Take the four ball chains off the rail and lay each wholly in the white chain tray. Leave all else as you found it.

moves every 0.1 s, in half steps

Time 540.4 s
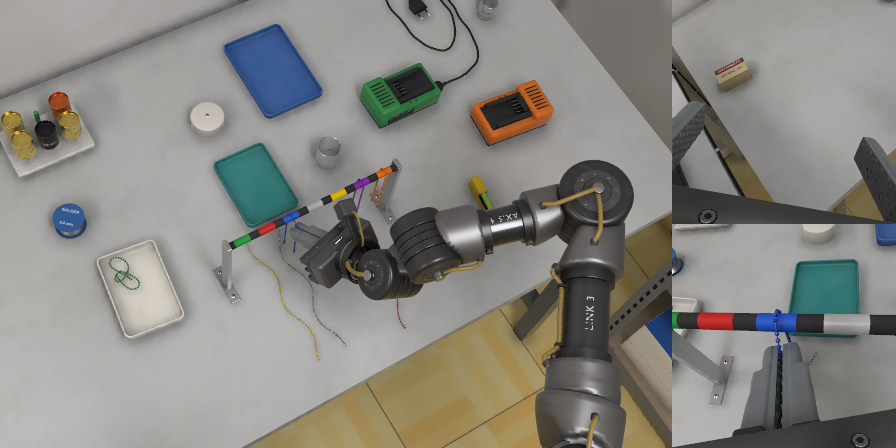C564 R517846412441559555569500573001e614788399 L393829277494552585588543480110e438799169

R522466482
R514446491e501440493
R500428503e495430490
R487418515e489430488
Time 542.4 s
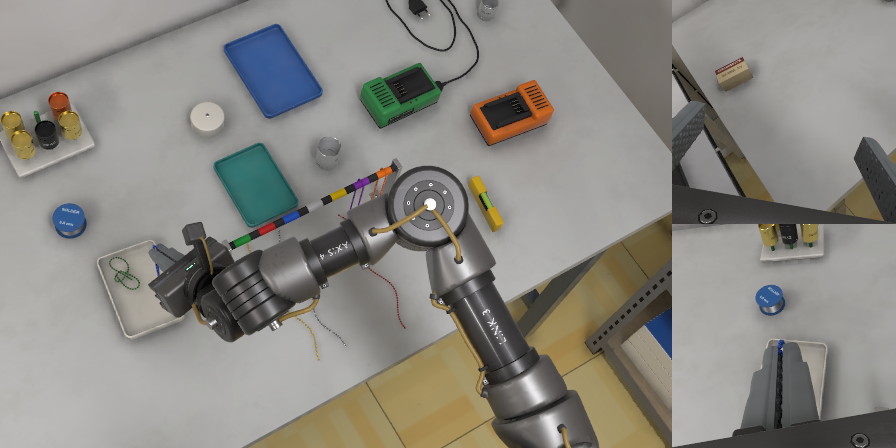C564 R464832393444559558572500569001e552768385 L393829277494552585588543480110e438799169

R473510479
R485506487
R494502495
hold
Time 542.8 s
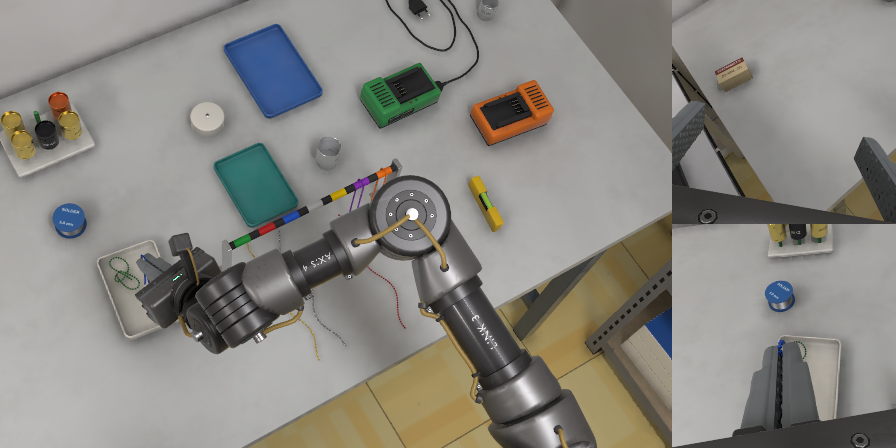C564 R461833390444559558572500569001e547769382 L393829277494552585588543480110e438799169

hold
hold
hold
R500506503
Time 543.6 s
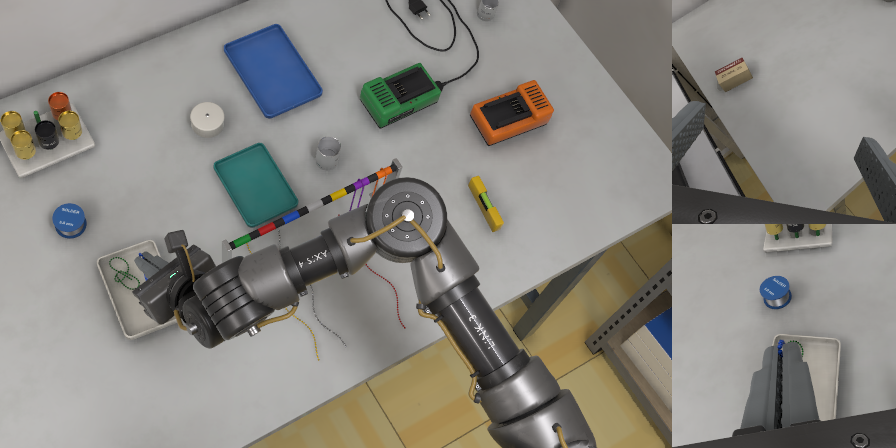C564 R460838393445560558572500569001e547773383 L393829277494552585588543480110e438799169

R490552520497500497500
R492564517496500496500
R496572510493500496500
R503578500493498496500
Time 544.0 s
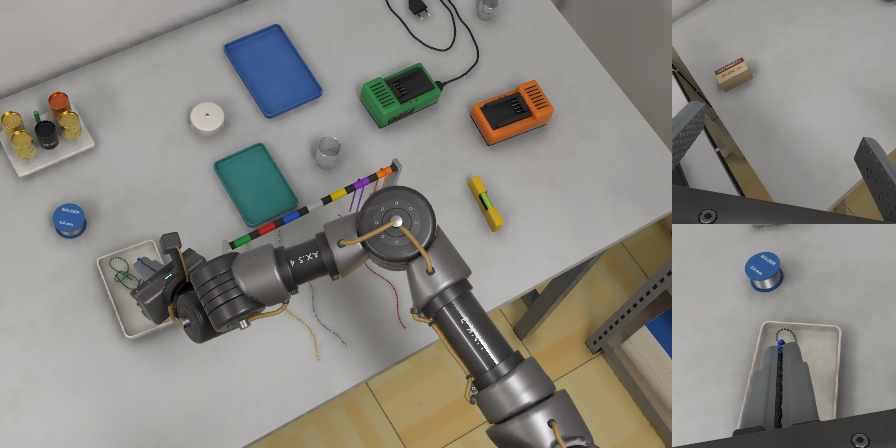C564 R458851397447564556573500569001e546783384 L393829277494552585588543480110e438799169

R507580493496498496500
R508578488496500496500e493542496
R508568485496500496500
R509554487
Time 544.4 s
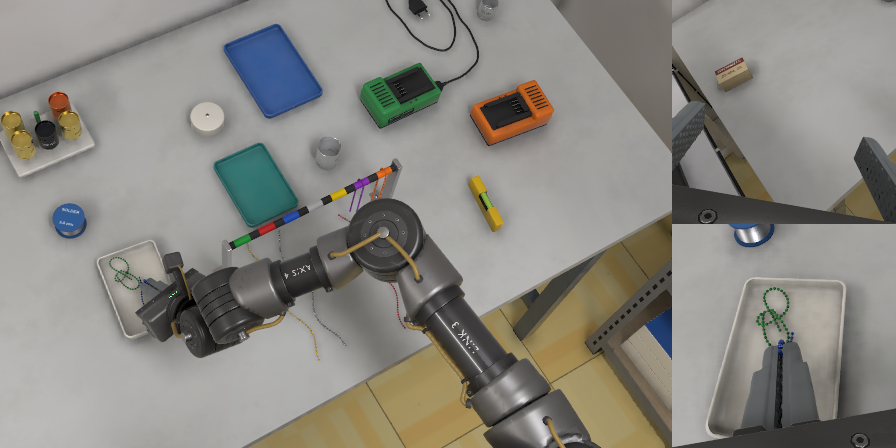C564 R459869394449568553572500569001e545792384 L393829277494552585588543480110e438799169

R508538491497500497500
R504520496
hold
hold
hold
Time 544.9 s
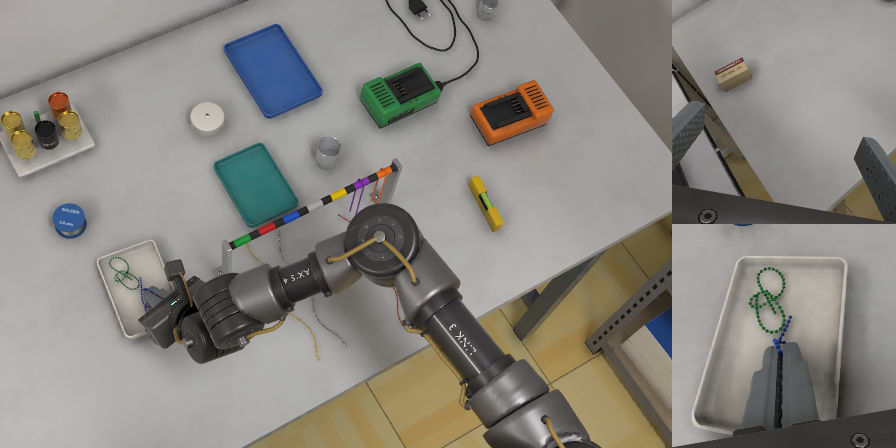C564 R460873393450569552572500569001e545795384 L393829277494552585588543480110e438799169

R501500501500500500518
R501500501
hold
hold
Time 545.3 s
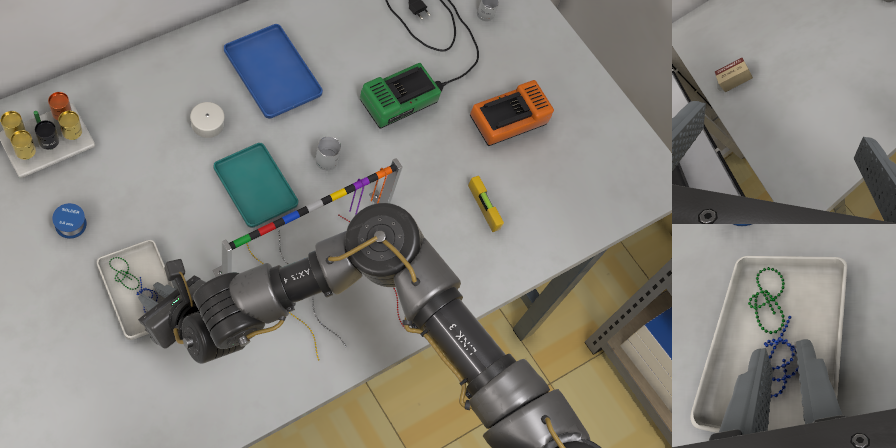C564 R460873393450569552572500569019e545795384 L393829277494552585588543480110e438799169

hold
hold
R505498494
R512494487
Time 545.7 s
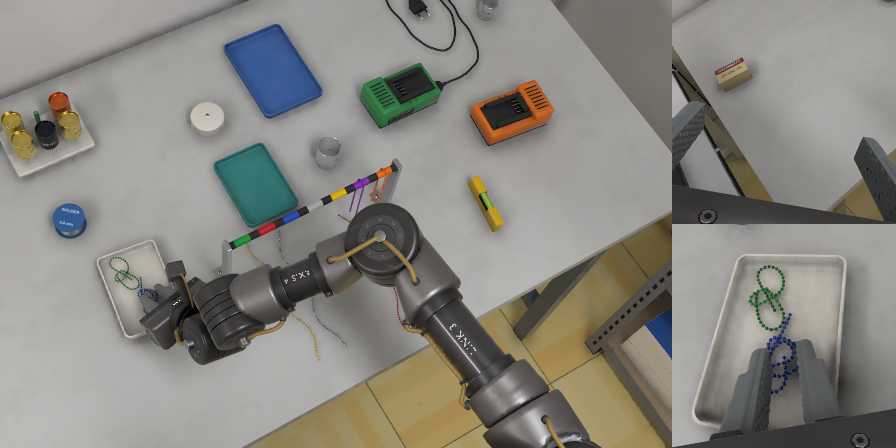C564 R461873392450569552572500569019e545795384 L393829277494552585588543480110e438799169

R523482478
R531468469
R537450471501502499500
R544438478
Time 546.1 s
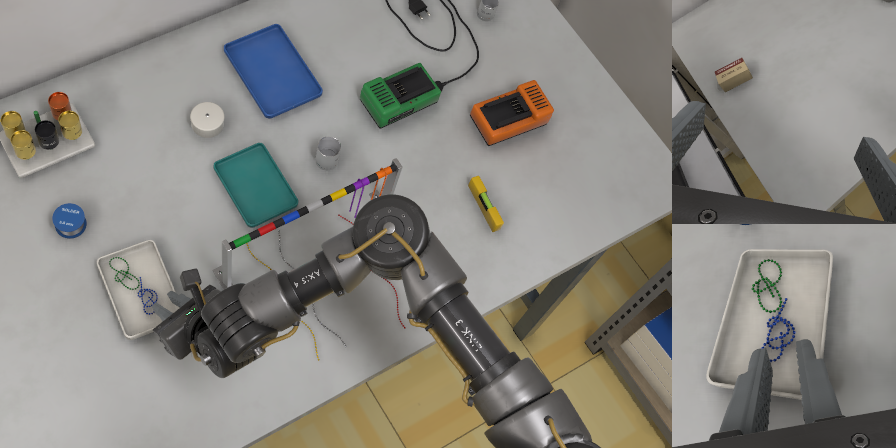C564 R468865387450569553572500569019e546791385 L393829277494552585588543480110e438799169

R556438489500502500500e519442509
R571448499501504501500e523420505
R588464510503506503500e528410501
R603472518503506500500e543418506
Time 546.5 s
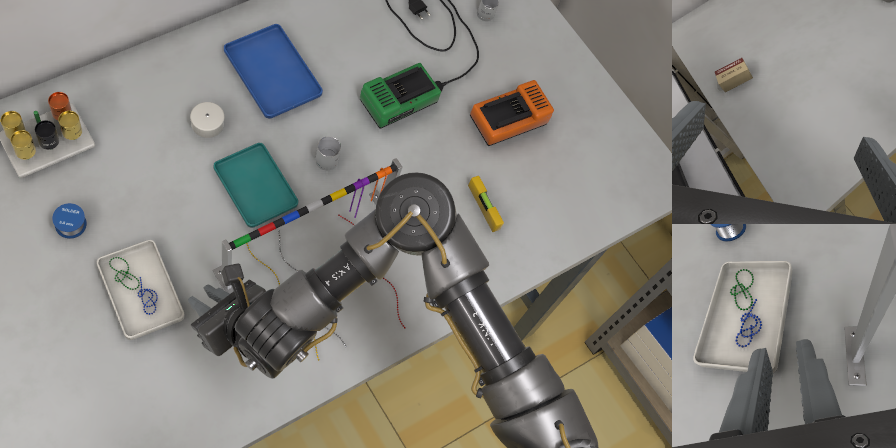C564 R484855387450567555574500567019e551776386 L393829277494552585588543480110e438799169

R609478523503506500500e545426503
R610478524503508503500e548440506
R609478529503508503500e560458514
R606478534503508500500e575472522
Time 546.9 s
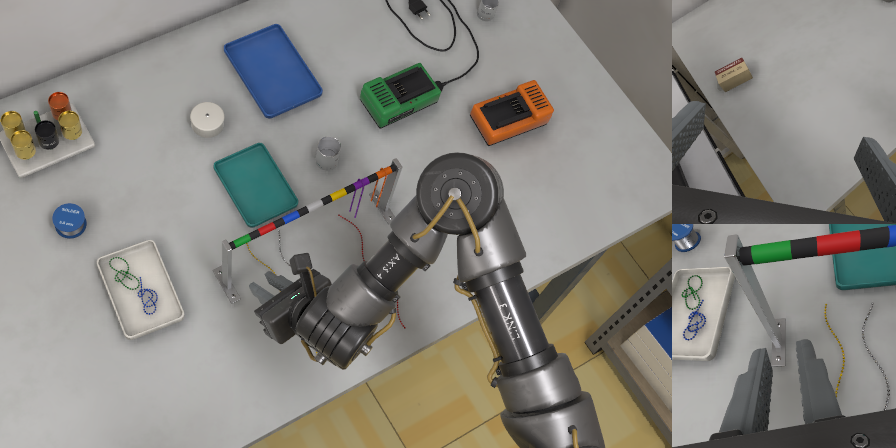C564 R507850392452565559577500563019e563763388 L393829277494552585588543480110e438799169

R600478545503508500500e598482529
R595478556503508503500e625494532
R591478566503506503500e656514533
R586478572503506503500e677540528
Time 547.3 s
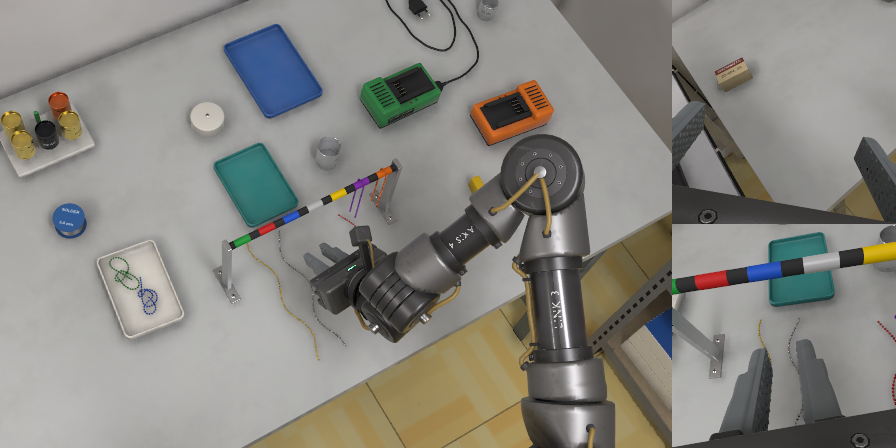C564 R527845404454563563580500559019e590762395 L393829277494552585588543480110e438799169

R583478575503506503500
R580478573503506503500
R571478564504506501500
R556484551504504501500
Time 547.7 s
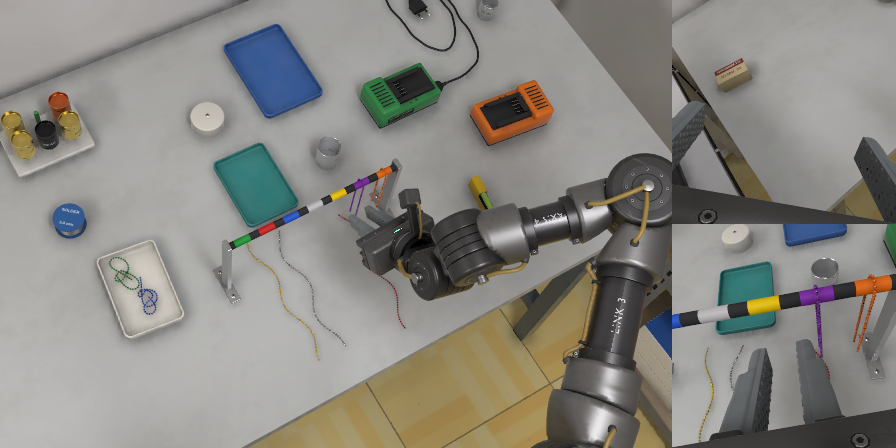C564 R543840419456561566583500556019e625772394 L394829277494552585588543480110e438799169

R537488536
R522492523501502501500
R512496511
hold
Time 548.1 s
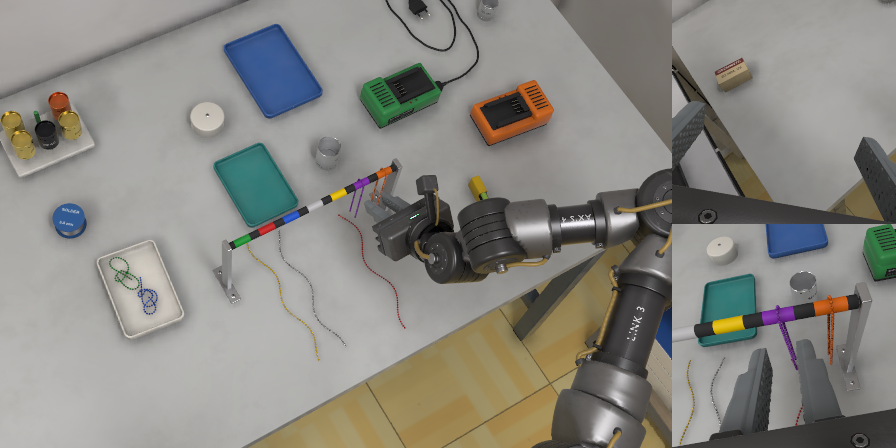C564 R548839423456560567584500555019e636776391 L393829277494552585588543480110e438799169

hold
hold
R496506504
R493510510
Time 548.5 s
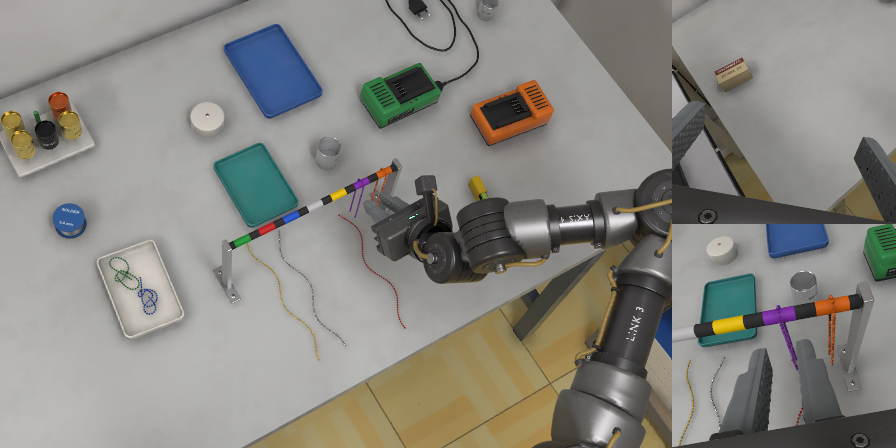C564 R547840423457560567584499555019e636776391 L393829277494552585588543480110e438799169

R490518518499500501500
R484524523
R483528525
R483526525e489516506
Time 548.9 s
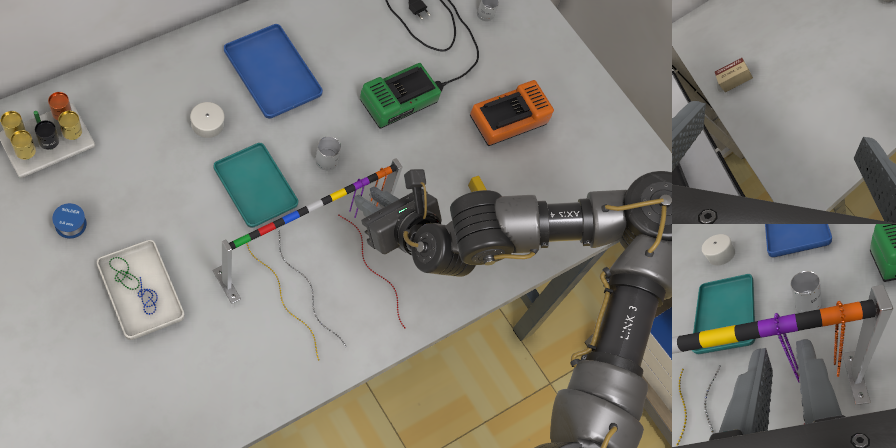C564 R544845428456560567584500555019e634781393 L393829277494552585588543480110e438799169

R488520519e493514505
R492512512e496508502
Re499506501
R500500503
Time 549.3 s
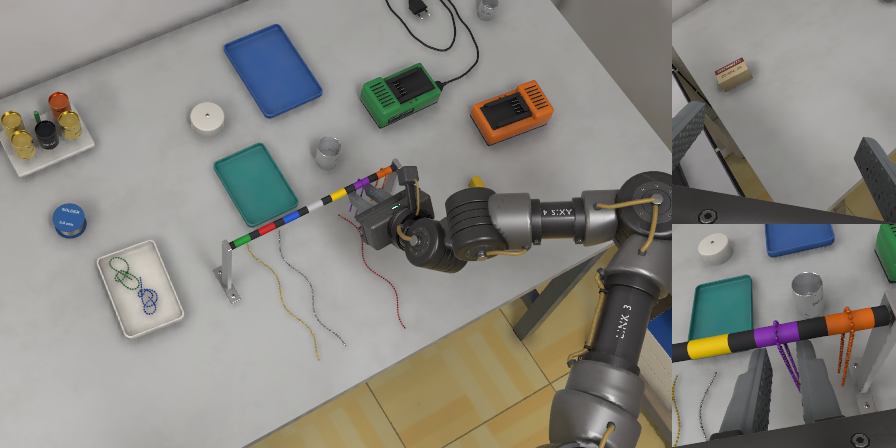C564 R542847431456560567584500555019e633783394 L393829277494552585588543480110e438799169

hold
R500500500500500500480
hold
hold
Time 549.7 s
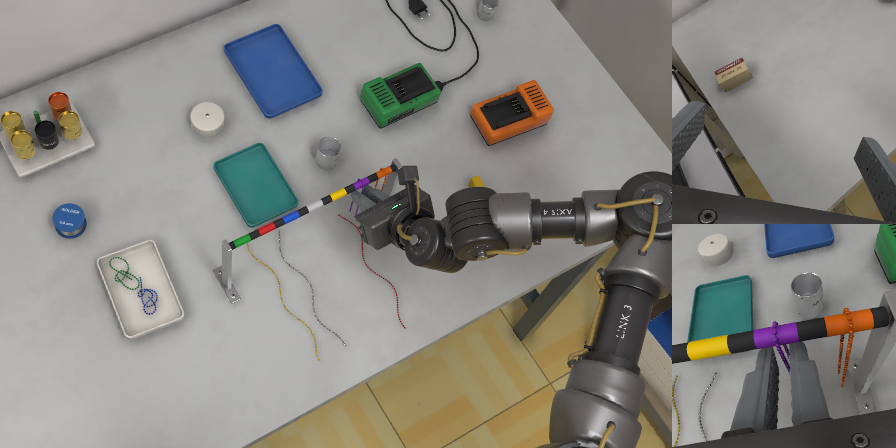C564 R542847431456560567584500555003e633783394 L393829277494552585588543480110e438799169

hold
hold
hold
R504498496
R508494488
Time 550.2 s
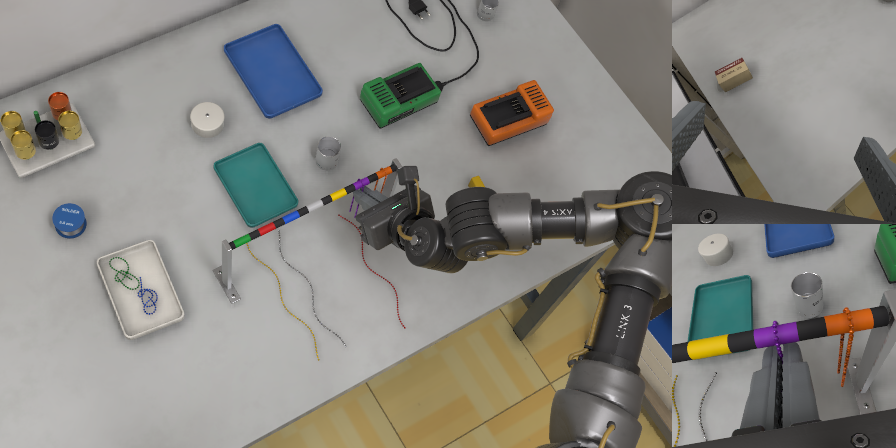C564 R542847430456560567584500555002e633783394 L393829277494552585588543480110e438799169

R513488480
R517478475
R515458481
R505438491
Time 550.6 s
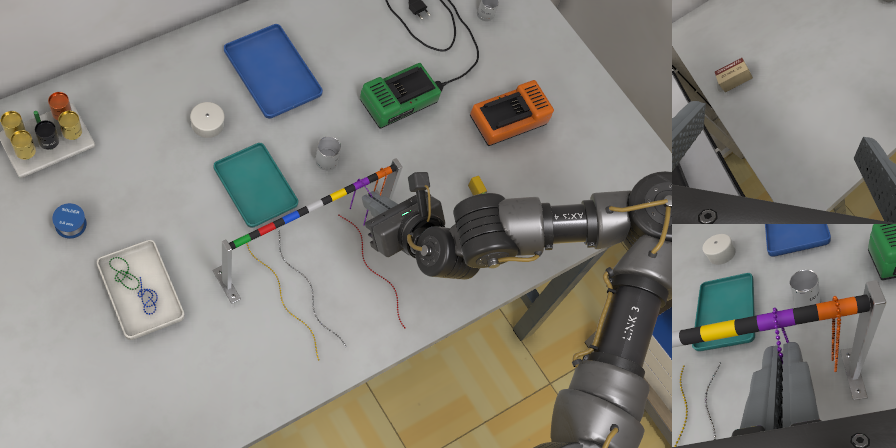C564 R545844426456560567584500555002e636779392 L393829277494552585588543480110e438799169

R495422509
R483418525e487440491
R472430537e477450495
R465444541
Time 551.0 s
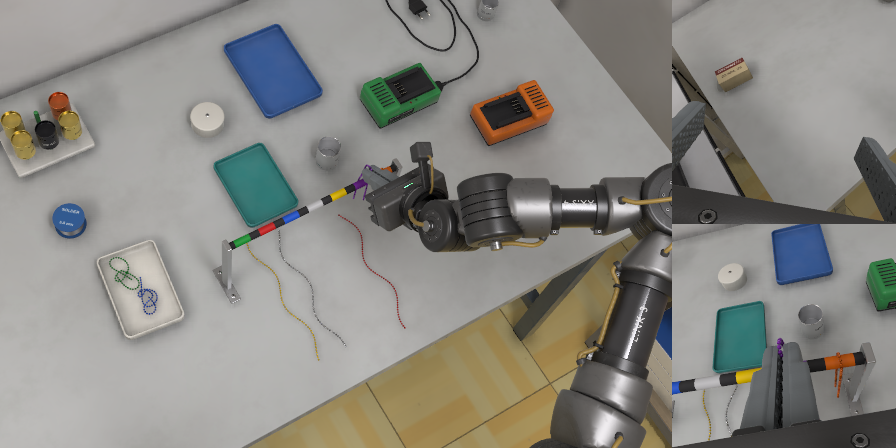C564 R543827429456560567584500555002e633768390 L393829277494552585588543480110e438799169

R455458538500498500500
R443466527
R434478508501496501500
R426490487501496501500
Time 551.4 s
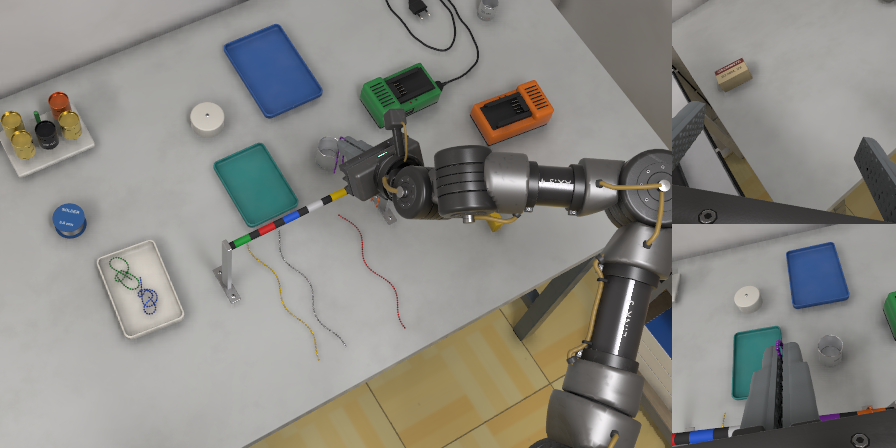C564 R531818436455560566583501556002e623764393 L393829277494552585588543480110e438799169

R418504466500494500500e417482511
R413514451500494500500e404482508
R409520442501494501500e398488505
R406524437500494500500
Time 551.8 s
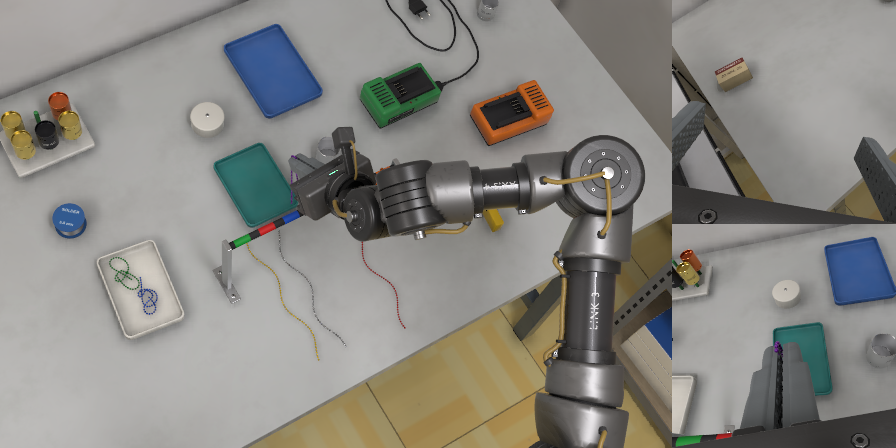C564 R512821427452559564580501559002e603760395 L393829277494552585588543480110e438799169

R406522437500494500500
R406522437500494500500
R406522437501492501500
R408522438501492501500e395504475
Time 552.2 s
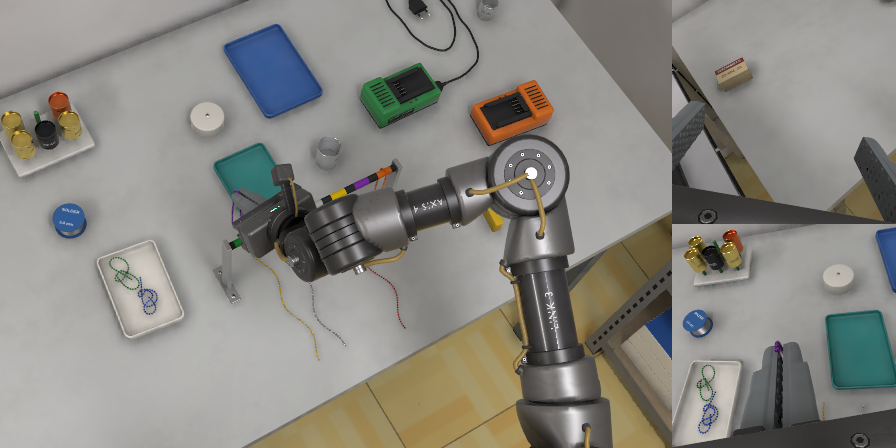C564 R492826413449559562577500563002e580761393 L393829277494552585588543480110e438799169

R406522437500492500500
R408520438500494500500
R416520443500494500500
R424518450501494501500
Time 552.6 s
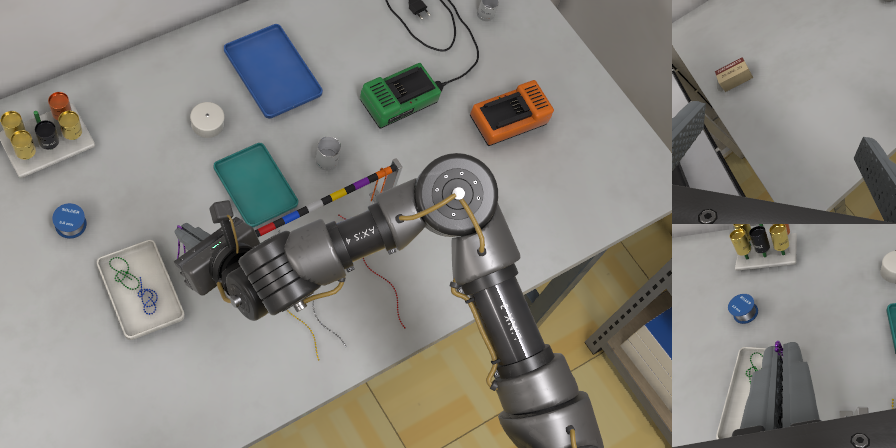C564 R472830400446559560574500567002e559763386 L393829277494552585588543480110e438799169

R438514458
R454512467500496500500
R469508477
R481504488
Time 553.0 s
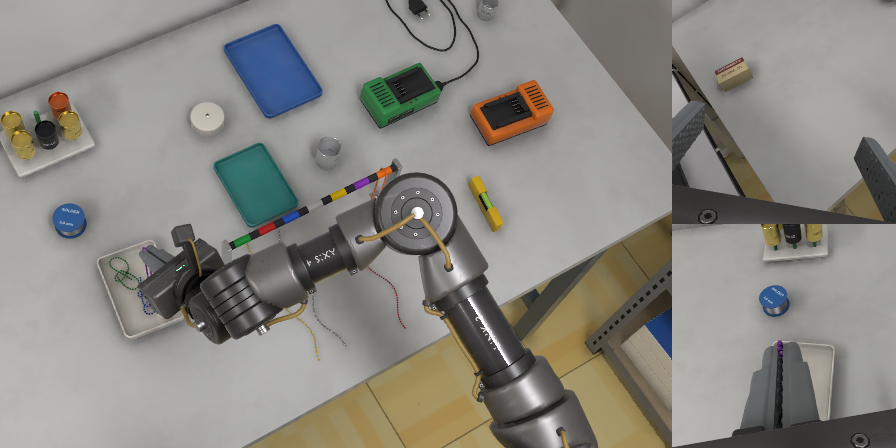C564 R461833393444559559572500569002e548766381 L393829277494552585588543480110e438799169

R491502495
hold
hold
hold
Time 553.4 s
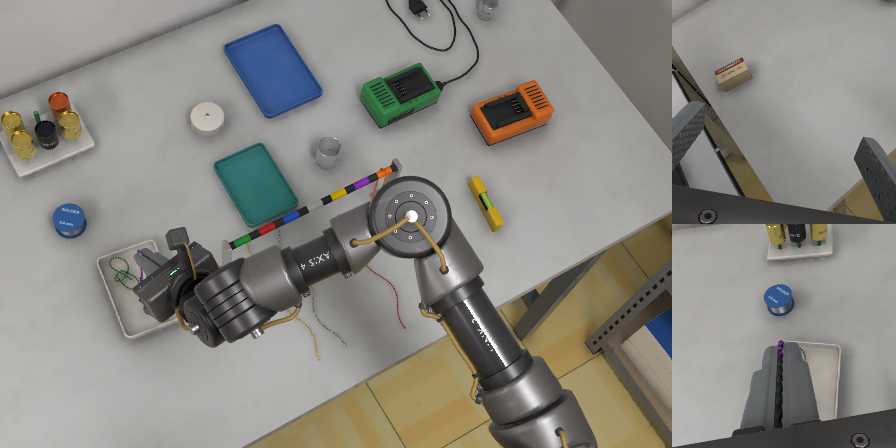C564 R460833392444559558572500569002e547767381 L393829277494552585588543480110e438799169

R499504504
R498510509
R495518514499500499500
R491526522
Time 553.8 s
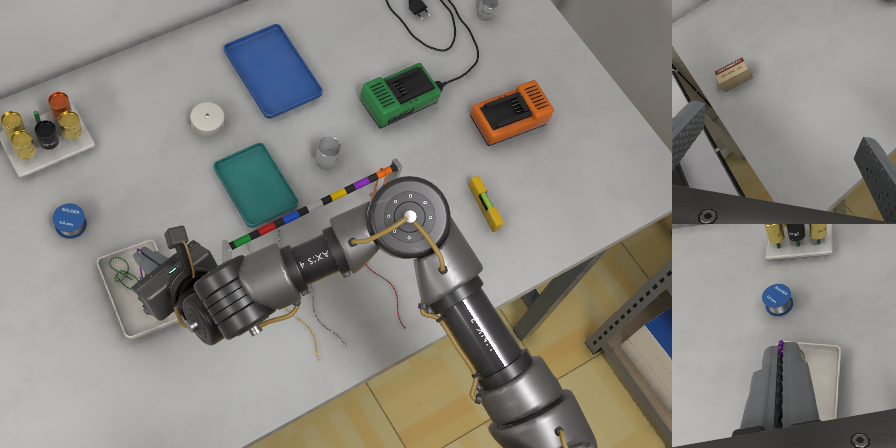C564 R459836394445560558572500569002e547768381 L393829277494552585588543480110e438799169

R487534526497500497500e499524507
R487542529497500497500e497526506
R488552525497498497500
R493562520496498496500
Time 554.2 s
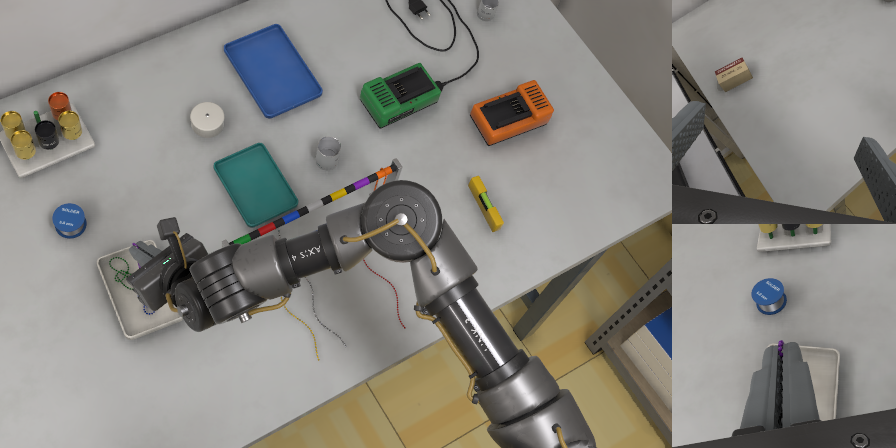C564 R456845400446562557572500569002e546775383 L393829277494552585588543480110e438799169

R496570513496500496500
R501574501496500496500
R507574493496500496500
R509570487496500496500
